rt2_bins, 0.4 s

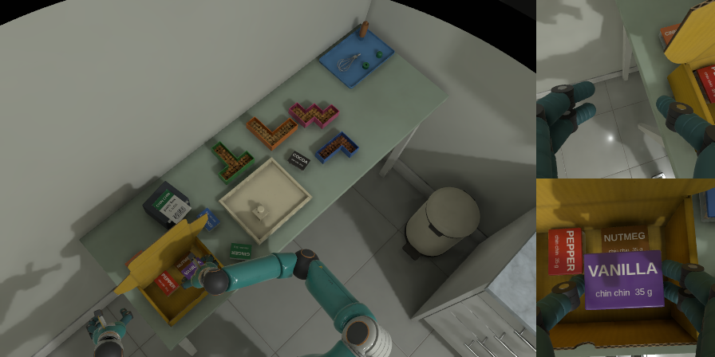R 546 -58 101, 47 0 -88, 0 -100 0, 67, tips 0 -44 145, 12 40 146, -12 40 146. L 596 225 153, 55 -19 -82, -33 -94 0, 58, tips 0 39 146, 12 -37 147, -12 -37 147. Base. Camera 162 94 1714, 26 -31 -91, -68 -73 5

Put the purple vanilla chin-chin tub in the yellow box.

0 128 127 86 129 128 128 149 128 128 128 128 128 128 128 128 128 128 128 128 128 128 128 136 128 128 128 128 128 128 128 128 128 128 128 128
